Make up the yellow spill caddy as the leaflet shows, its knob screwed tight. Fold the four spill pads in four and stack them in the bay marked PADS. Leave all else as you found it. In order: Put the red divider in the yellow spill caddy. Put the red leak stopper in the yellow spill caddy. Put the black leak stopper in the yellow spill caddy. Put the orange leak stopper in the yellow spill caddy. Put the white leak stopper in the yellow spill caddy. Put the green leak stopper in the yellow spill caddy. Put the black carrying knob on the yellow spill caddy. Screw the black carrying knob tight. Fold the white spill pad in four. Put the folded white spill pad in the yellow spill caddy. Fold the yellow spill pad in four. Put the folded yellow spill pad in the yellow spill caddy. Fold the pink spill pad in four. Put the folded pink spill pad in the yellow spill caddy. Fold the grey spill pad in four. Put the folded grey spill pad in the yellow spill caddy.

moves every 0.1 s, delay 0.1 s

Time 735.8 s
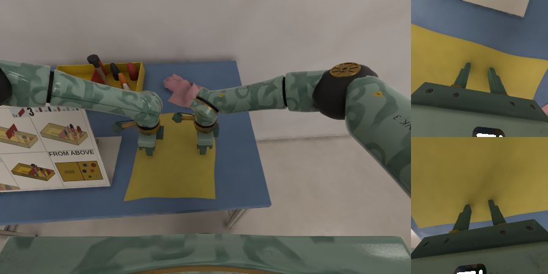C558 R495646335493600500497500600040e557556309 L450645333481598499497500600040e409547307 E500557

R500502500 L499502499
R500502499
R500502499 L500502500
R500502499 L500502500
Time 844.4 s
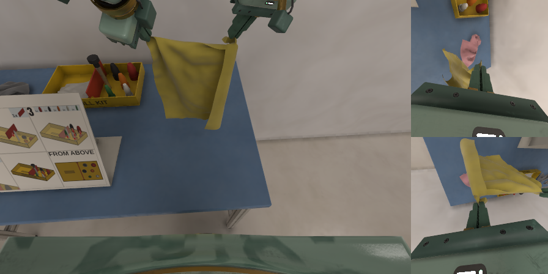C558 R514558360464585538409476466002e593508298 L466557356501579562530441575002e396515299 E500557

hold
R500500499500499500500
hold
R500499500
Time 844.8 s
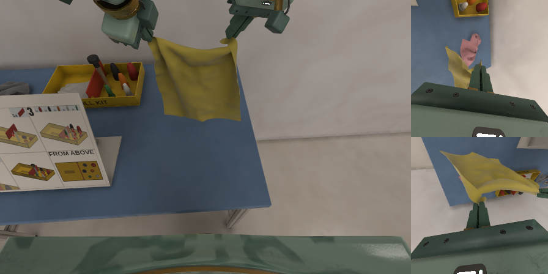C558 R512558360463585538409476465002e592508298 L467558356501579562530441575002e397515299 E500557

hold
hold
hold
hold
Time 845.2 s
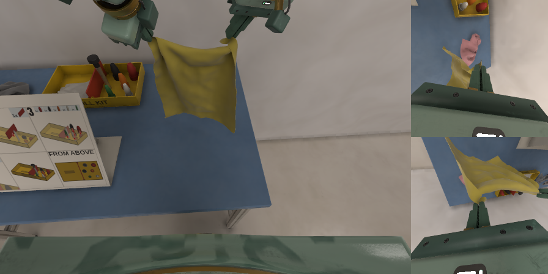C558 R512558360463585538409476465002e592508298 L467558356501579562530441575002e397515299 E500557

hold
hold
hold
hold
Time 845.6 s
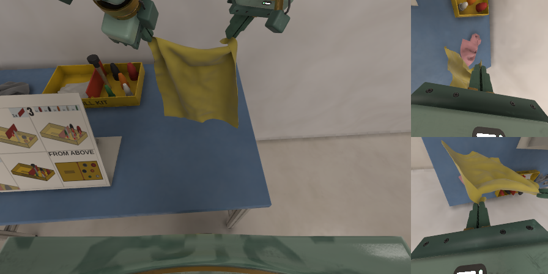C558 R512558360463585538409476465002e592508298 L467558356501579562530441575002e397515299 E500557

hold
hold
hold
hold
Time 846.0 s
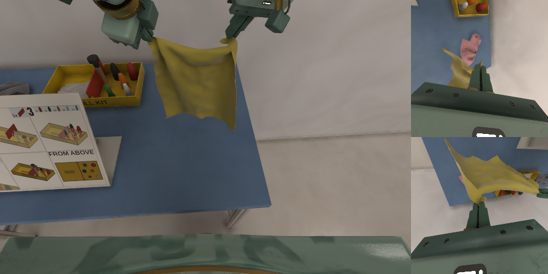C558 R512558360463585538409476465002e592508298 L467558356501579562530441575002e397515299 E500557

hold
hold
hold
hold
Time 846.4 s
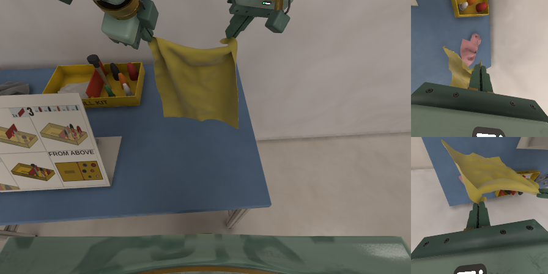C558 R512558360463585538409476465002e592508298 L467558356501579562530441575002e397515299 E500557

hold
hold
hold
hold
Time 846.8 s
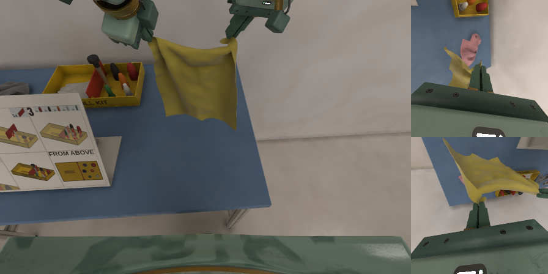C558 R512558360463585538409476465002e592508298 L467558356501579562530441575002e397515299 E500557

hold
hold
hold
hold
